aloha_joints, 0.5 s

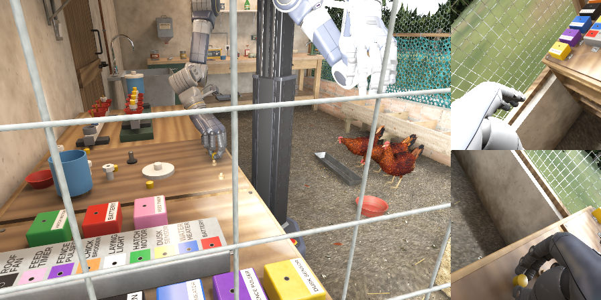R joints -31 33 -15 58 37 -66 -52, 409 187 877, 0 0 -100, 0 100 0, 12, tips 15 32 125, 24 59 126, 7 59 126, -10 40 66, -21 39 60. L joints 100 45 -48 110 38 -97 10, 322 552 1110, 0 0 -100, -77 -64 0, 96, tips 15 12 123, 21 -106 124, 4 -106 125, -13 -107 122, -28 -104 102. Torso joints 704. Base. Camera 953 811 1221, -64 -67 -38, -72 69 -2
[1.749, 0.790, -0.840, 1.911, 0.667, -1.688, 0.170, 1.00, 0.015, 0.012, 0.123, 0.021, -0.106, 0.124, 0.004, -0.106, 0.125, -0.013, -0.107, 0.122, -0.028, -0.104, 0.102, -0.539, 0.577, -0.270, 1.019, 0.646, -1.148, -0.913, 0.13, 0.015, 0.032, 0.125, 0.024, 0.059, 0.126, 0.007, 0.059, 0.126, -0.010, 0.040, 0.066, -0.021, 0.039, 0.060, 0.704, 0.000, 0.000, 0.000]

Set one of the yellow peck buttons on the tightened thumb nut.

[1.749, 0.789, -0.840, 1.914, 0.667, -1.689, 0.171, 1.00, 0.015, 0.012, 0.123, 0.021, -0.106, 0.124, 0.004, -0.106, 0.125, -0.013, -0.107, 0.122, -0.028, -0.104, 0.102, -0.459, 0.468, -0.248, 1.376, 0.517, -1.315, -0.672, 0.00, 0.016, 0.043, 0.121, 0.023, 0.054, 0.123, 0.006, 0.055, 0.123, -0.010, 0.040, 0.061, -0.020, 0.040, 0.054, 0.704, 0.000, 0.000, 0.000]
